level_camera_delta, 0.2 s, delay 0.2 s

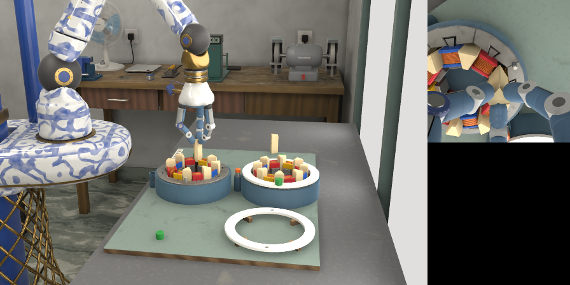R -46 399 1260, 0 100 1, 94 -1 35, 11, tips 0 -14 146, 12 7 147, -11 6 146. Base. Camera 528, 0 31 95, 100 1 0

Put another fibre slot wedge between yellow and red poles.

R500511500500500500489t500507497i492494495m508495496 B500500500
